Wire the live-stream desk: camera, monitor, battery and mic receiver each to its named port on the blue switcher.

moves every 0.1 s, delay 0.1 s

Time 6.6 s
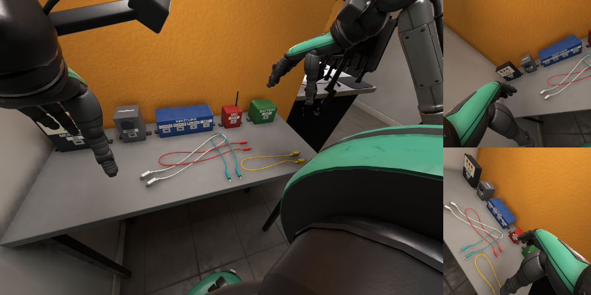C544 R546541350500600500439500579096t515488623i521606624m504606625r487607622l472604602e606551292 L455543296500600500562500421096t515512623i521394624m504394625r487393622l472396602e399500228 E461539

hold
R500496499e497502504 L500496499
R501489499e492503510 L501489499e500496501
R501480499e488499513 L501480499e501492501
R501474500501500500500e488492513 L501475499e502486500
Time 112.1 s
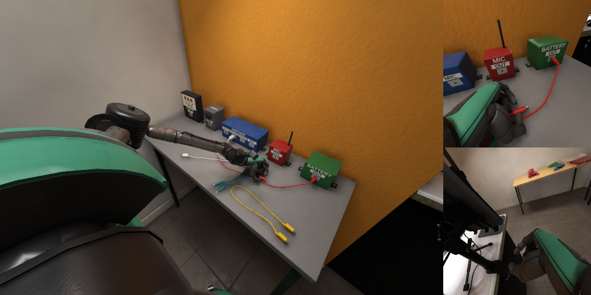C540 R672576264562563546548515414010t515529624i515565625m507544574r490540566l479539560e588585204 L540635362537586465430500428011t518472606i517435608m506457574r490460566l479461560e438550336 E543538

hold
Lt499500500
Lr499500499
Lt498500500
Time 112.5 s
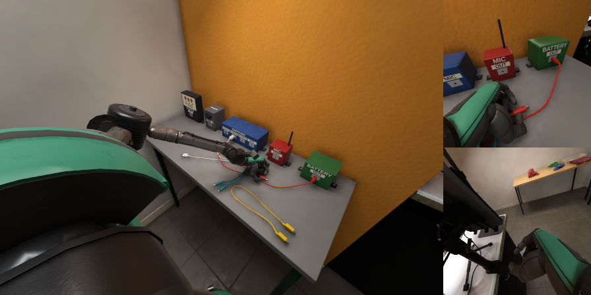C540 R672576264562563546548515414010t515529624i515565625m507544574r490540566l479539560e588586204 L540635362537586465430500428011t519472606i517435608m506457574r490460566l479461560e438550336 E543538

Lt499495500i501505500
hold
Li501505500
Lt499502500i500505500r501500500
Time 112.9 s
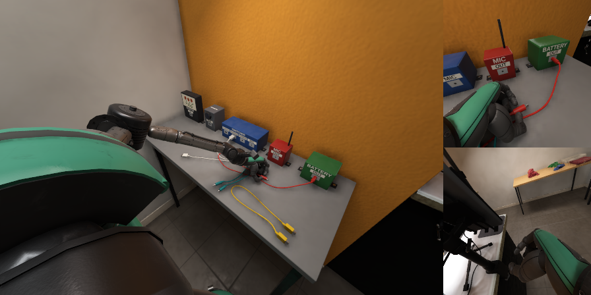C540 R672576264562563546548515414010t515529624i515565625m507544574r490540566l479539560e588586204 L540635362537586465430500428006t519469606i518439608m506457574r490460566l479461560e438550336 E543538

Li500505500
Li501505500
Li501505500
Li501505500
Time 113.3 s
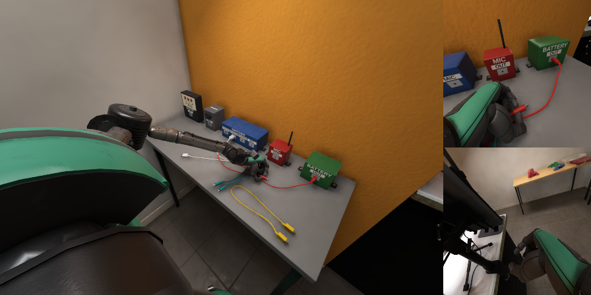C540 R672576264562563546548515414010t515529624i515565625m507544574r490540566l479539560e588585204 L540635362537586465430500428004t519470605i519445608m506457574r491460566l479461560e438550336 E543538

Lt499501501i500501499
Lt499497500i500503498m500500499l500499499
Lt500494499i501505497m500500497r500500497l501500497
Lt500493498i501506496l501500497
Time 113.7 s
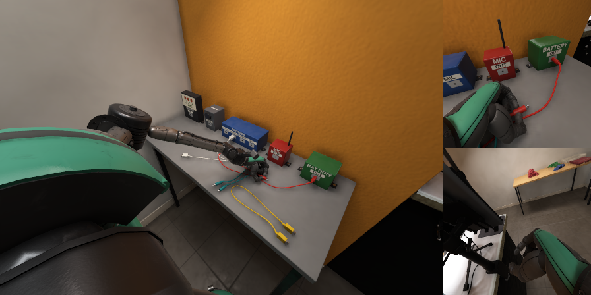C540 R672576264562563546548515414010t515529624i515565625m507544574r490540566l479539560e588585204 L540635362537586465430500428003t519469606i519446608m506457573r491460565l479461559e438550336 E543538

L500497500i501507496m500500497l501500497
L500489500t499494497i501509495m500500497r500500497l500500497
L501481500t499495497i501508496m500500497
L500477500t499497498i501507497m500500497r499500497l500500498
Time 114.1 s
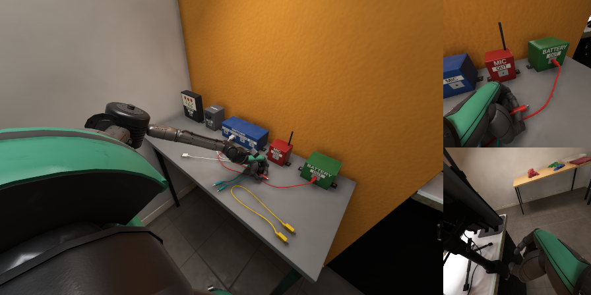C540 R672576264562563546548515414010t515529624i515565625m507544574r490540566l479539560e588585204 L540631362537586465430500428001t518467607i518445609m506457569r491460561l479461555e437548335 E543538

L500481499m500500497r499499498l500499498
L500490499t500498498m500499498l500499499
Lr500498499l500499500
Lr500499500
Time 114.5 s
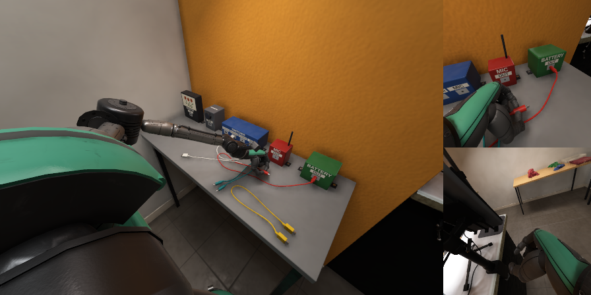C540 R672576264562563546548515414010t515529624i515565625m507544574r490540566l479539560e588585204 L540626362537586465430500428002t518467607i518445610m506456566r490459559l479460553e435546335 E543538

hold
L497498502500496500500t500496497i502508495m500500501
L491494507500488501500t500493496i502510494m500500499r500499499l500499499
L487491511500483501500m500500498r500499498l500499498
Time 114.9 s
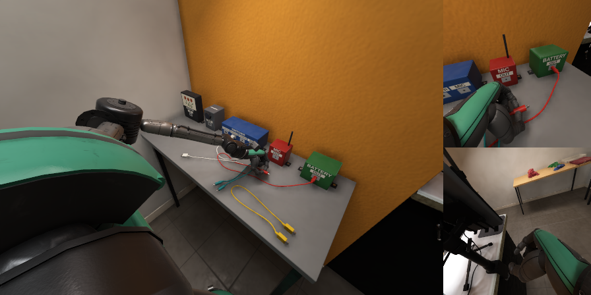C540 R672576264562563546548515414010t515529624i515565625m507544574r490540566l479539560e588585204 L539625363538586467436500423001t518467607i519445610m506456566r490458559l478459554e433545335 E543538

L486490512500481501500
L487490513500481500500m500499498r500499498
L487491513500481500500
L487492514500481501500l500500499
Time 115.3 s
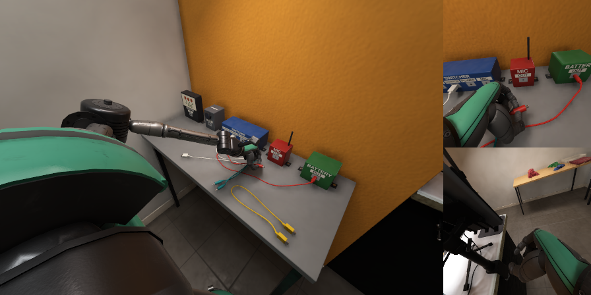C540 R672576264562563546548515414010t515529624i515565625m507544574r490540566l479539560e588585204 L533621369545587479459499409002t518467607i518445610m507455563r490457557l478459552e427545332 E543538

L486494514500480501500
L486496514500480501500
L485497514500481500500
L485498514500481500500
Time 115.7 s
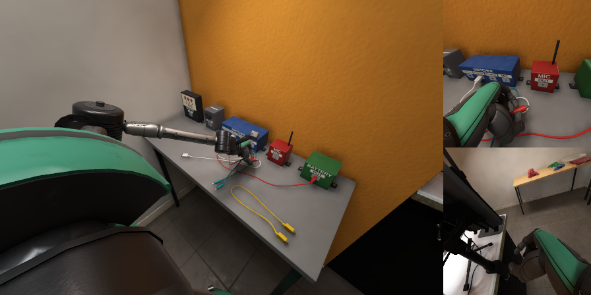C540 R672576264562563546548515414010t515529624i515565625m507544574r490540566l479539560e588585204 L528619375548587490483498401002t518467607i518445610m507455563r490457556l478459551e425545331 E543538

L485499515500481501500
L485500515500481501500
L485500515500481501500
L485500514500481501500
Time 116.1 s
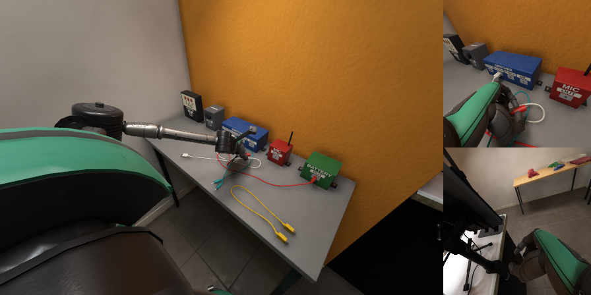C540 R672576264562563546548515414010t515529624i515565625m507544574r490540566l479539560e588585204 L521619383548588505514498401002t518467607i518445610m507455563r490457556l478459551e425546331 E543538

L486499515500481501500
L486500515501481501500
L485502516500481501500
L484503517500482501500
